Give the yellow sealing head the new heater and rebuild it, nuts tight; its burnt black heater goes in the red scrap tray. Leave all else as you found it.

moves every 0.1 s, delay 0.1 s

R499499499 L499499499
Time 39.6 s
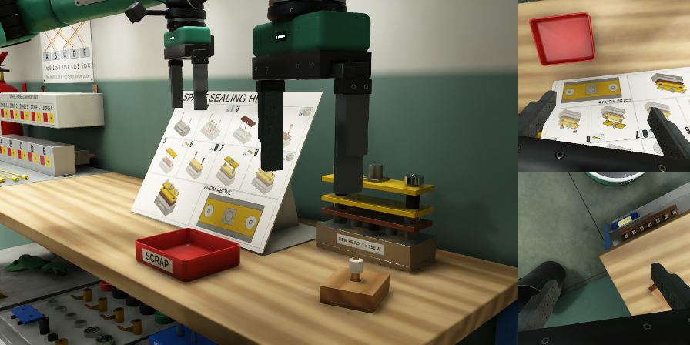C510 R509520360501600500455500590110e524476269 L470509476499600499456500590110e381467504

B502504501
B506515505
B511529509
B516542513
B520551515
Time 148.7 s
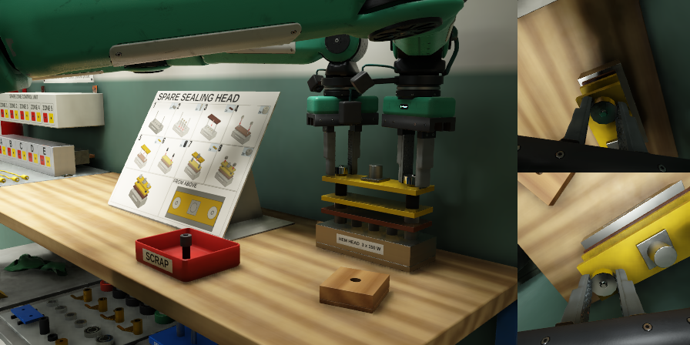C510 R559537445500600500469500595039e525476358 L535537468500600499599500513029e447480500

R499499500500447500500e499504505 L499498500500447499500e502498497
R499500500500443500500 L499499501500443499500
R499498501500442500500 L499499501500443499500e501496497
R498499500500450500462 L498499500500450499462
R498498500500488500500 L499499499500488500500
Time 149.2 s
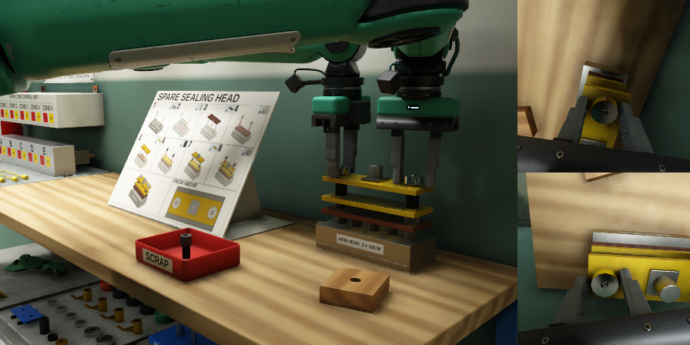C510 R559537445500600500410500544038e525478358 L535537468500600500560500580038e446478500

R498499499500531500500e499499503 L499499499500531501500
R499499499500553499500 L499499499500553501500
R499499499499556499500e499497505 L498499499500556500500e501505499
R499499500500545500500 L498499499500544500500
R499499500500530500500 L498499499500530500500
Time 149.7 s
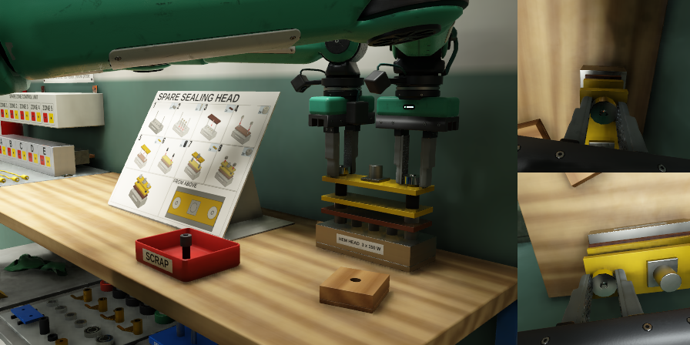C510 R559537445500600500435500576029e525477358 L535537468500600500587500550029e447479500

R499499499500516500500 L498499499500516500500
L498499500500507500500
hold
hold
R499499499500515500500 L498499499500515500500
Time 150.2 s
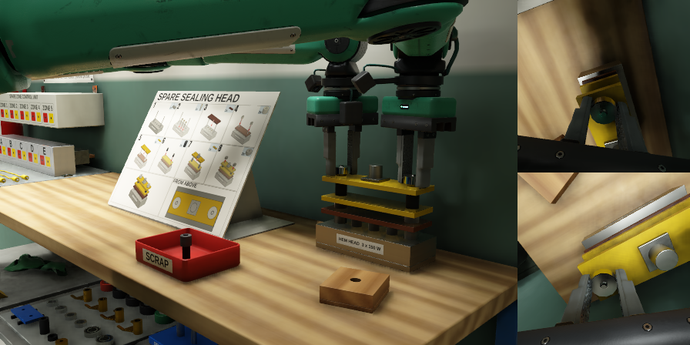C510 R559537445500600500458500591029e525477358 L535537468500600500597500525028e446480500

R499499499500527500500e499498504 L498499499501527500500
R499499499500522500500 L498499499500522500500
hold
hold
hold
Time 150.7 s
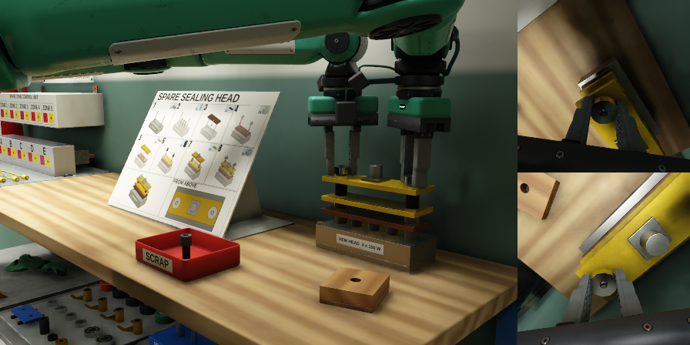C510 R559537445499600500483499599028e525476358 L535537468500600499600500500027e446481500

R499499499500500499532 L498499500500501500523
hold
hold
R499499500499499500500
R499492500 L499491500
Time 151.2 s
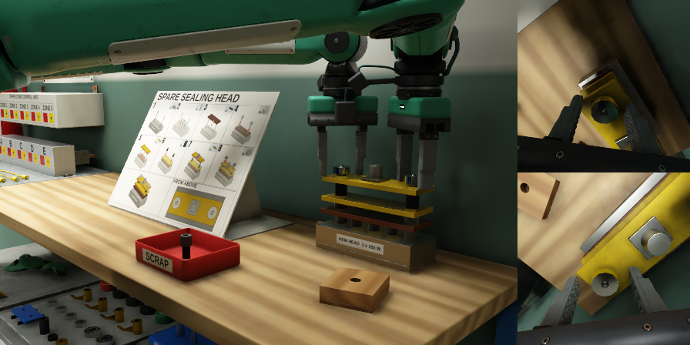C510 R559537445500600500484500599060e525476357 L535537468500600499600500499050e446481501

R498481500 L499476499e501487495
R498472498501492500500 L490466493499499500500
R499471493501477500500 L475466483498498500500
R500475488500466500500 L460473476495496501500
R500478485500462500500e500493491 L450480474493495501500e477492528
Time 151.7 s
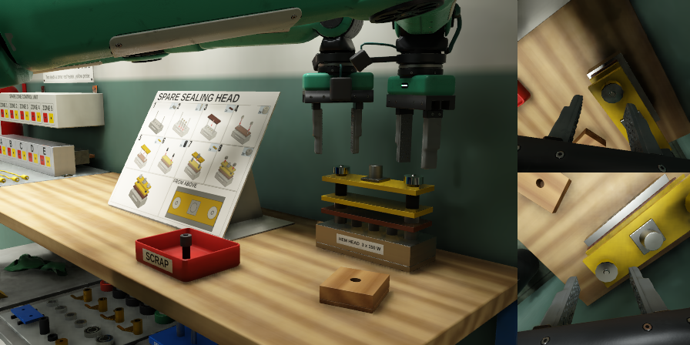C510 R559528443500600500469500595060e524472356 L531526465500600498600500500050e444474503

R500480483500462500500e500492488 L442487483492493501500e468495536
R500481480500463500500e501494486 L438490500492493501500e460500541
R500482480500462500500e501497485 L438495518491493502500e451507545
R501483479500462500500e501498484 L440498532491493502500e446510544
R500485479500463500500e501498484 L444501539492493502500e441514541
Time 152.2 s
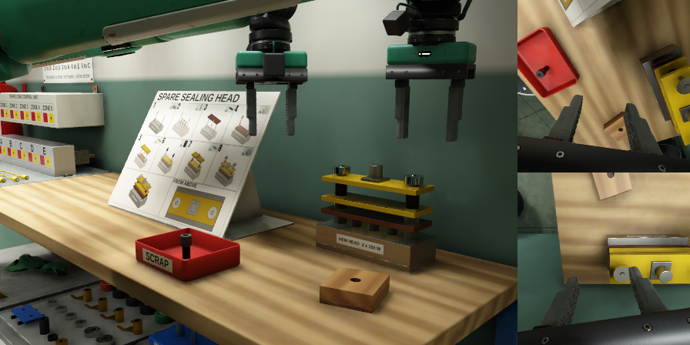C510 R560518434500600500416500554060e525469348 L502519462500599486599502511050e425472522

R501485478500464500500 L445502542492493502500e437515537
R500488483500472500500 L446502543492494502500e436516531
R500493491500486500500 L446501544493494502500e433514526
L447502544493494502500e433515520
R499500500 L448503544493494501500e433513514
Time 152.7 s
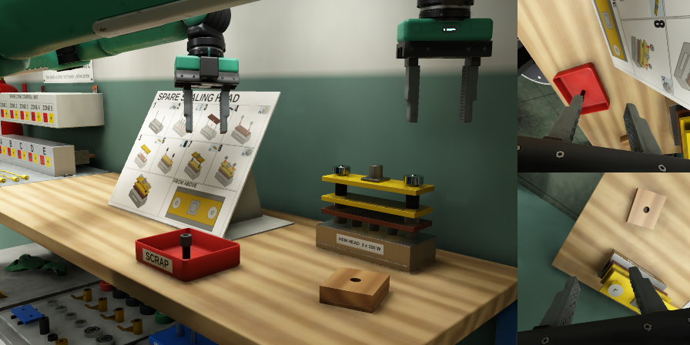C510 R560512425500600500400500504060e525467339 L472520486500596471597507523050e384480543

R499500500499500500500 L450503545492493501500e432513509
L450503545491492502500e434514504
R499499499500500500500 L451503545490492502500e438513499
L452504545490491502500e444511495
L454505546490490502497e449510492
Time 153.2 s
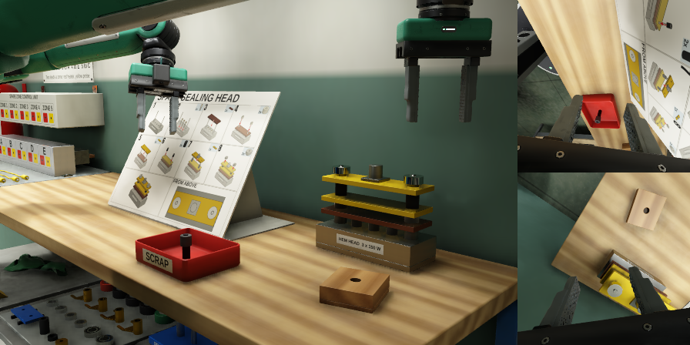C510 R560512425500600499400500504060e525467340 L448522508503591458593513533050e355485545

L454505547490490502500e455507490
L454505547489491502500
L455504546489491502500
L455504547490490502500
L455504547490490502500
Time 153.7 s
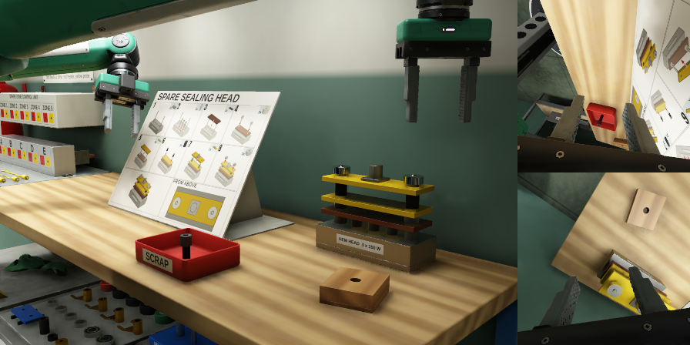C510 R560512425500600500400500504060e525467340 L425525533509580441586524545047e330489540

L459507547489490502497
L468511547488490502497
L485516543487489503500
L507522535486487503500
L522525525487487503500e537506515
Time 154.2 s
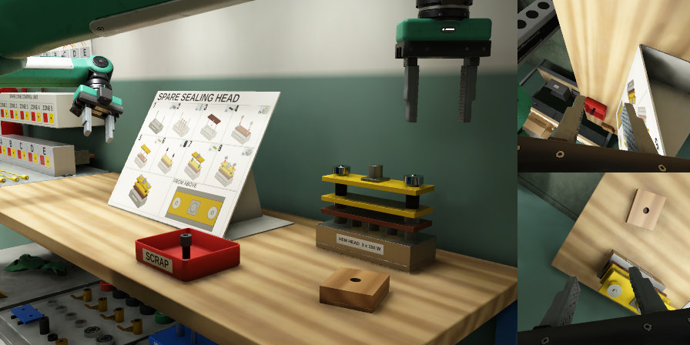C510 R560512425500600500400500504060e525467340 L407530559519566428575538554044e325491538

L527523519488489502500
L521515512492493501500
L511507504
hold
hold
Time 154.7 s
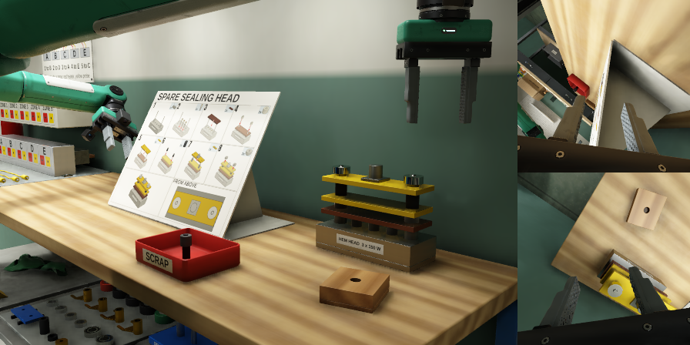C510 R560512426500600499400500504060e525467340 L417539569529553420565550557044e339495543

hold
hold
hold
R500500498 L501499498
L502498498
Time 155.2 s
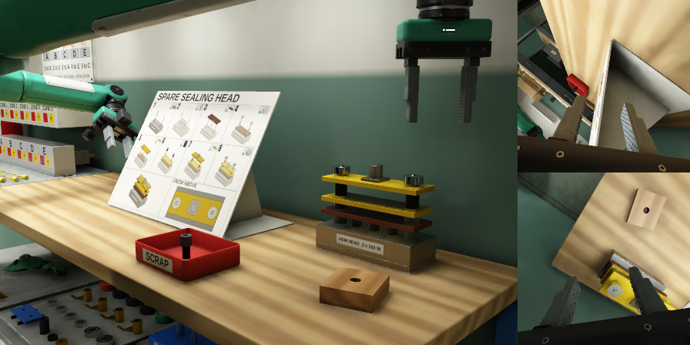C510 R560512426500600500400500504060e525467340 L417539568529553421565550558044e339494543

R500500498 L501498498
R500500498
hold
L500499498500500500493
L503506489
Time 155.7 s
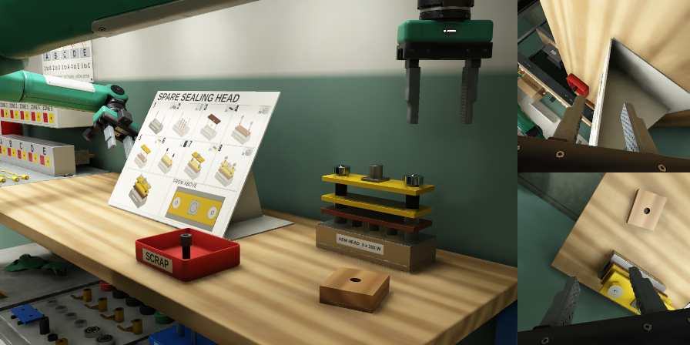C510 R560512425500600500400500504060e525467339 L418539568529553421565550558044e339494543

L507514479500500500489
L509517474
L508516474500500500497
L508514476
L508513478
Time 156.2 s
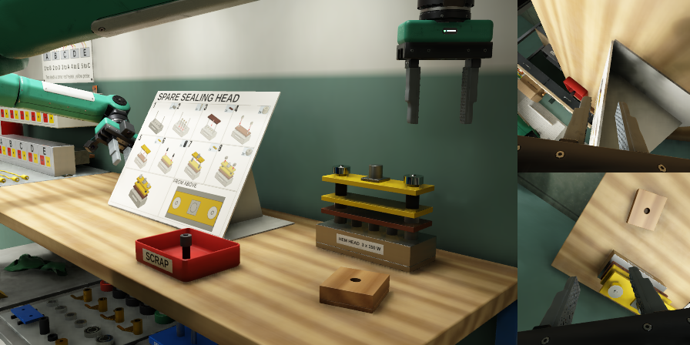C510 R560512425500600500400500504060e525467339 L421547558529553421565550557030e336496542

L505508485
hold
hold
L500498499501500500470
hold
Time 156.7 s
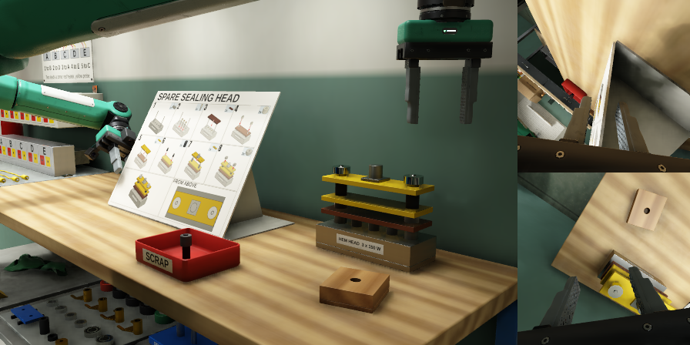C510 R560512425500600500400500504060e525467339 L423550553529554421565550558022e335496541

hold
L499499499
hold
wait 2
L504498494
L510498488
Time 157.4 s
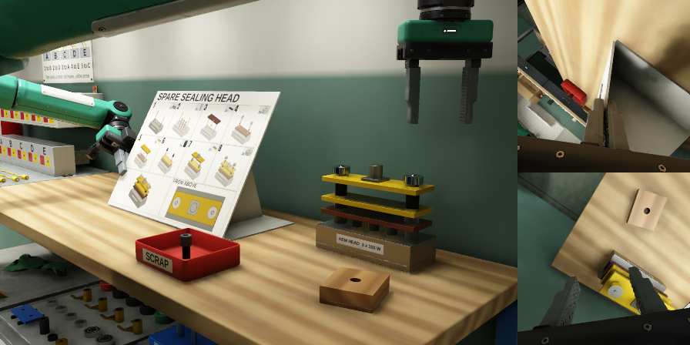C510 R560512425500600500400500504060e525467339 L423550553529554421565550558003e335496541

L517498482
L520497479e509499503
L521497477499500499500e510500503
L520498477e510500503
L519498478
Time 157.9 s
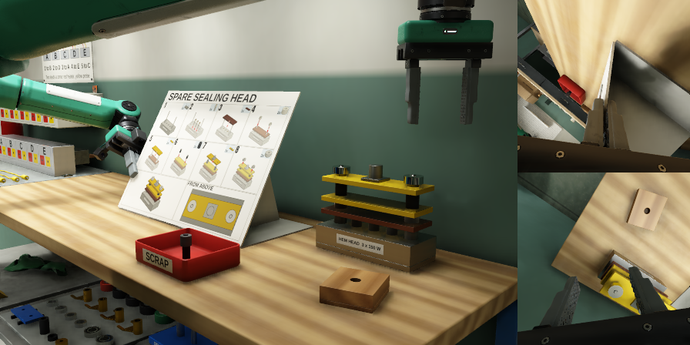C510 R560512425500600500400500504060e525468339 L432550544529555421564550558003e336496542

L518498480
L516499483
L512499486
L506499491
hold
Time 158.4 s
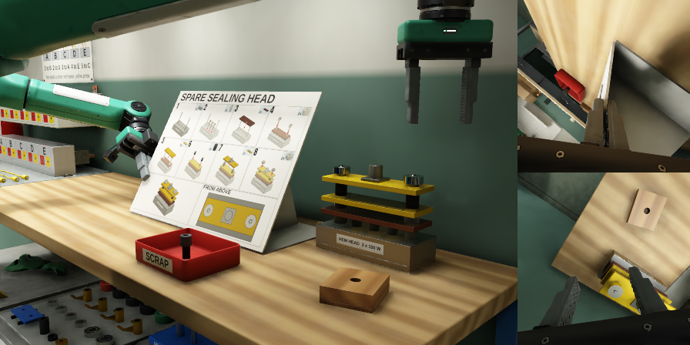C510 R560512425500600500400500504060e525467339 L440550535529555421564550558003e340496543

hold
hold
hold
L500499499499500499533
hold
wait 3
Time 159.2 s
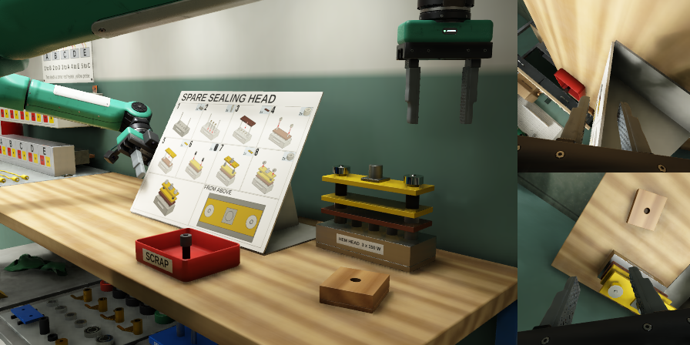C510 R560512425500600500400500504060e525467340 L441550535529554421564550558036e341497543

hold
L497494505
L493486517
L487479525501500500503
L483475525503499501500
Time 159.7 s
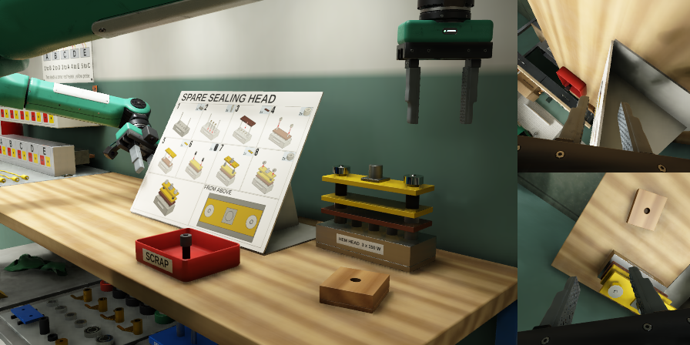C510 R560512425500600500400500504060e525467339 L439547540529554421564550558036e340496543

L477472513509497505513
L470471494516495509500
L467473483519494511508
L471477481517495509500
L481485487512496507500
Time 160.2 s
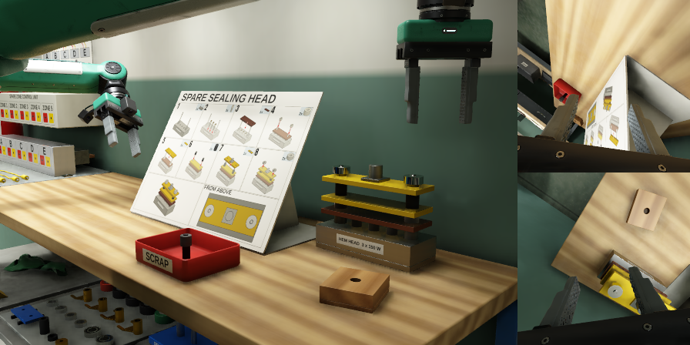C510 R560512425500600500400500504060e525467339 L425533541527574438554542573060e326491539

L491492494
L498498498501500501500
hold
hold
hold
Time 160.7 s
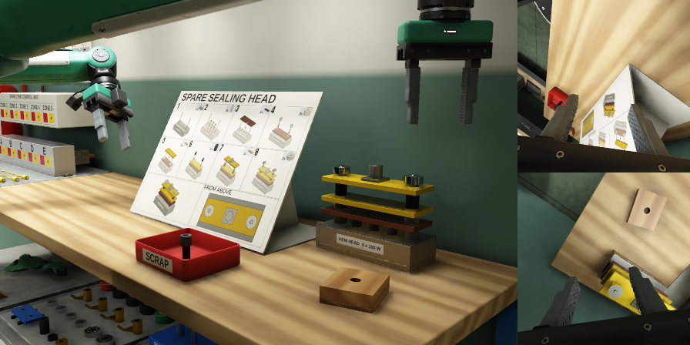C510 R560512425500600499400500504060e525468340 L421531539525579444550539577060e320490536

hold
L499498498
hold
hold
L499499499
